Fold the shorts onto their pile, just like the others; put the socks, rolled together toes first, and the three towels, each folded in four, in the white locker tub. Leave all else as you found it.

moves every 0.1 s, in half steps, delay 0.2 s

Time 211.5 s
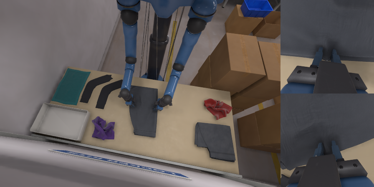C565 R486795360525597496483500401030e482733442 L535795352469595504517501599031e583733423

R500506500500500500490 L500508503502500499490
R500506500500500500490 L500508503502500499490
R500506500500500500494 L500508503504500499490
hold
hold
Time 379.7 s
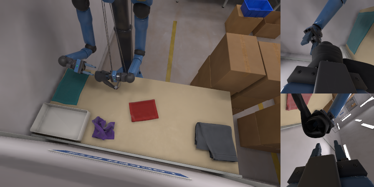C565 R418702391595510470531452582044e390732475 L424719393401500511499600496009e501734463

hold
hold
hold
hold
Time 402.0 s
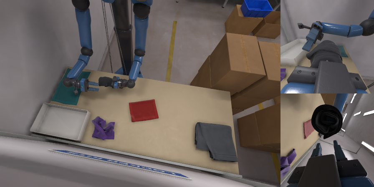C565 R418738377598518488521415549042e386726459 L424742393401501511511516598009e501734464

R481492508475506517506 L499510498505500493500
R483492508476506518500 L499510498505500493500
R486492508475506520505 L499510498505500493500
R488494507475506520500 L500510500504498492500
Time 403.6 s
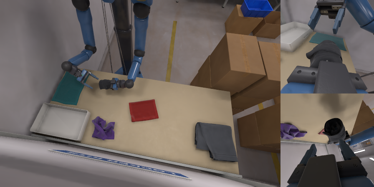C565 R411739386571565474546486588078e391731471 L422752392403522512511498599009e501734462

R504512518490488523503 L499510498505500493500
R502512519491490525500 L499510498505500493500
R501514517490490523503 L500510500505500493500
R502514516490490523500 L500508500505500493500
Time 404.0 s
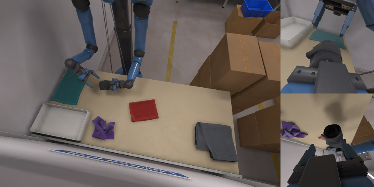C565 R411742390560576474539501592085e393732474 L422755391404526513511494599009e500734461

R502512516492490522503 L499508498504500492500
R501512514492490519500 L499508498502500493500
R501514514492492519500 L500508500503500495500
R501514514494492518500 L500508500503500495500
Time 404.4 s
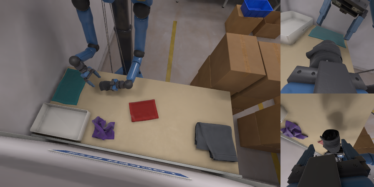C565 R411745393548583472531514594091e395733478 L422757391406531514511490599009e500734460

R503510513494492515500 L500506500503500495500
R502506509496496508500
hold
L500500500
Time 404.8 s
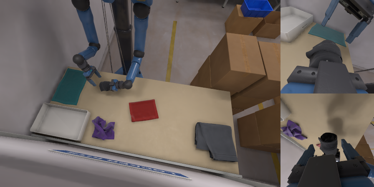C565 R412748396539587470523522595091e397734483 L422758391407534514510487599009e500734459

R500500500500500500500
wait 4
R505512496
R510524490
R513532487
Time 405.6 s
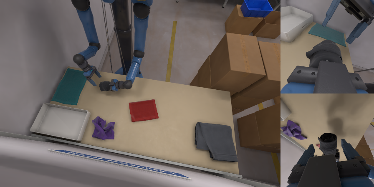C565 R412748396539587470523522595091e397734484 L422759391407534514510487599009e499734459

R517536486
R520538487
R517538486
R517538486
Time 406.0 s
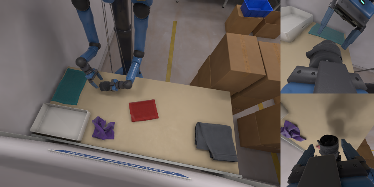C565 R415756393539587470523522595091e398735484 L422759391407534514510487599009e499734459

R515536486
R513532487
R513526490500500500497
R508516497
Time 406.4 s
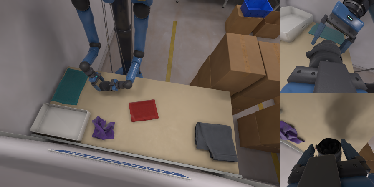C565 R418763390539587470523522595091e398735484 L422759391407534514510487599009e500734459

hold
R501500504
hold
R501498502500500500497
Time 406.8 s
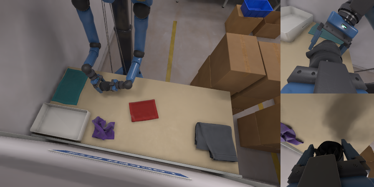C565 R420767389539587470523522595091e399735484 L422759391407534514510487599009e499734459

hold
R500500500500500500497
hold
R500500500500500500497
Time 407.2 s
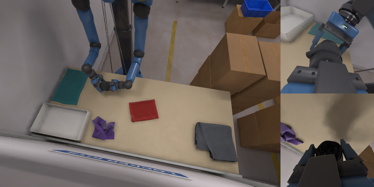C565 R420767389539587470523522595085e399735485 L422759391407534514510487599009e499734459

hold
R501498502500500500497
hold
R498500501500500500497
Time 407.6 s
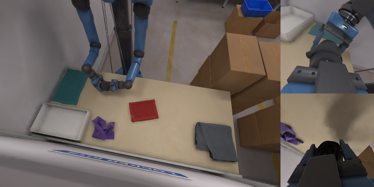C565 R420767389539587470523522595079e399735485 L422759391407534514510487599009e500734459

hold
R500500500500500500497
hold
R500500500500500500497
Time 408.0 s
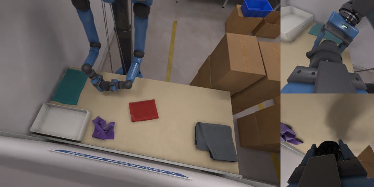C565 R420767390539587470523522595073e398735485 L422759391407534514510487599009e500734459

hold
R500498500500500500497
hold
R500500500498500501497
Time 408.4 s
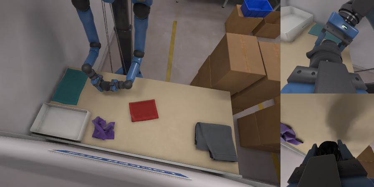C565 R420767389539587470523522595067e399735485 L422759391407534514510487599009e499734459

hold
R501500502500500500497
hold
R500498500500500500497
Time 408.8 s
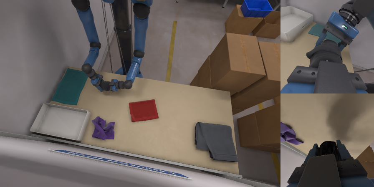C565 R420767389538587470523523595062e399735485 L422759391407534514510487599009e499734459

hold
R500500500500500500497
hold
R500500500500500500497
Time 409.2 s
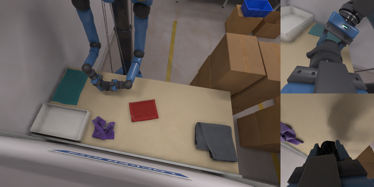C565 R420767389538587470523523595053e399735485 L422759391407534514510487599009e500734459

hold
R500498500500500500497
hold
R500500500500500500497
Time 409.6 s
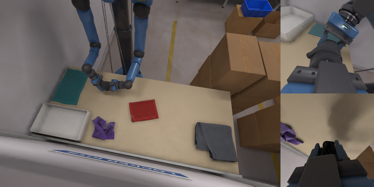C565 R420767389538587470523523595050e399735485 L422759391407534514510487599009e500734459

hold
R500498500500500500497
hold
hold
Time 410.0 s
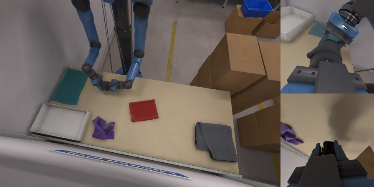C565 R420767390538587470522523595042e399735485 L422759391407534514510487599009e500734459

R500500500500500500497
hold
R500498500500500500497
hold
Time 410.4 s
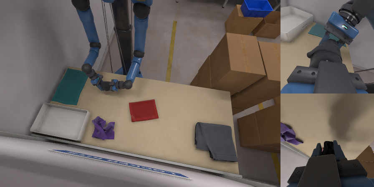C565 R420767390538587470522523595040e399735485 L422758391407534514510487599009e500734459

R502498499500500500497
hold
R500500500499502498497
hold
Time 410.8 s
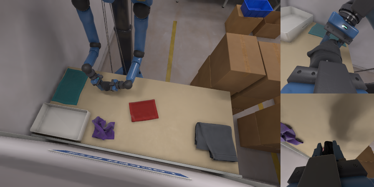C565 R420767390538587470522522595036e399735485 L422758391407534514510487599009e500734459

R501498502500500500497
hold
R502498499500500500497
hold
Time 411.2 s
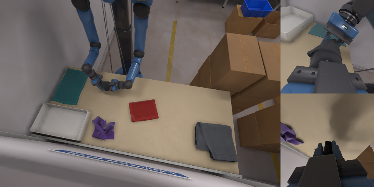C565 R420767390539587470523523595032e399735485 L422758391407534514510487599009e500734459

R503500500500500500497
hold
R501498502500500500497
hold
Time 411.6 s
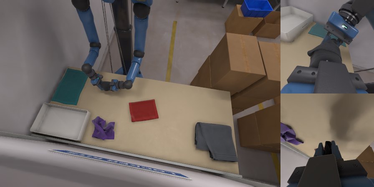C565 R420767389538587470523523595028e399735485 L422758391407534514510487599009e500734459

R501500502500500500497
hold
R503500500500500500497
hold
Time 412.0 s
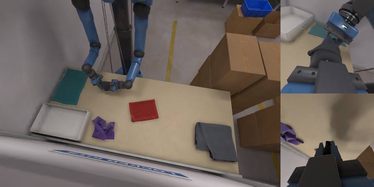C565 R420767390538587470523523595025e399735485 L422758391407534514511487599009e500734459

R503498500500500500497
hold
R501498502500498500497
hold
R502500499
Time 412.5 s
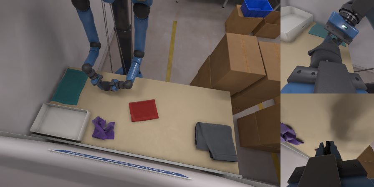C565 R420767390538587470523523595021e399735485 L423758391407534514510487599009e500734459

hold
R503498500499500498497
hold
R501498502500500500497
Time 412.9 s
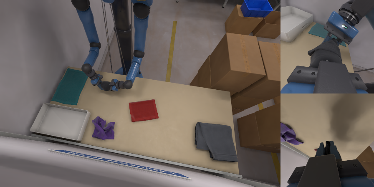C565 R420767389538587470522523595020e399735485 L422759391407534514510487599009e500734459

L497500500500500500506
R503500500500500500497
hold
hold
R503498500502500499497
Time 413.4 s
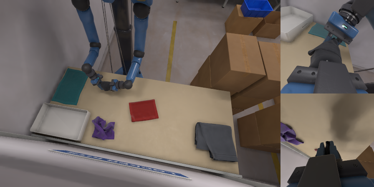C565 R420767389538587470523523595019e399735485 L422758391407534514511487599009e500734459

hold
R503498500500498500497
hold
R503498500500500500497
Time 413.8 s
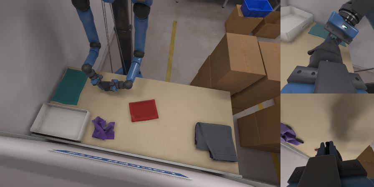C565 R420767389538587470523522595017e399735485 L423758391407534514510487599013e500734459

L498500501
R503498500499500498497 L503498500
L507496499
R501500502500500500497 L510496500
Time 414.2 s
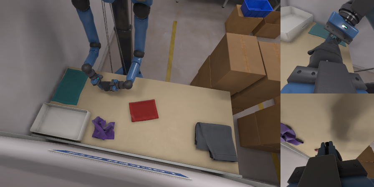C565 R420767389538588470523522595013e399735485 L423758391407534514510487599013e500734459

L512494499
R500500500500500500497 L516492498
L518492496
R498500501 L520492497
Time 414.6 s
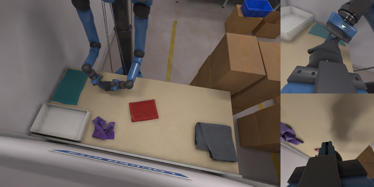C565 R420767389539587470523523595009e399735485 L425758391407534514510487599013e500734459

L520492497
L522492496
L522492496
L519492495
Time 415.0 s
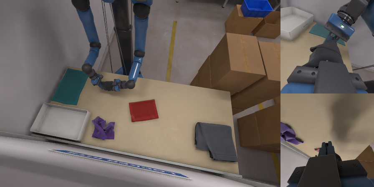C565 R421767389539587470523523595008e399735485 L428756390407534514511487599013e501734460

L513494497
hold
hold
hold
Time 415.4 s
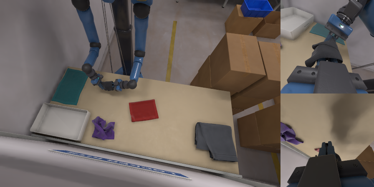C565 R421767389539587470523523595008e399735485 L431755390407534514510487599014e501734460

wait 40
L502498499503498500500
L500500500512494499500
L497502500520492497500
L496502501528490496500
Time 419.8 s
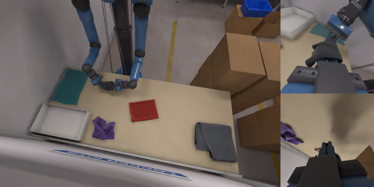C565 R420767389539587470523523595008e399735485 L431755390407534514509485598014e501734460

L493500501532488495500
L493502501533488494500
L496502501533488494500
L496500501533488497500
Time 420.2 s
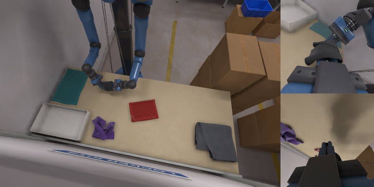C565 R420767390539587470523523595008e399735485 L430756390407534514501464593014e501734460

L496500501533488497500
L497500500533488494500
L498500501532488495500
L501498502529490495500
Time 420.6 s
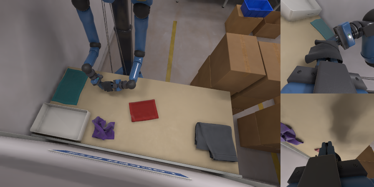C565 R420767390539587470523523595008e399735485 L429756390407534514491441580014e501734460

L504498499525490496500
L508496497519492498500
L510496500514496499500
L512496499507498499500
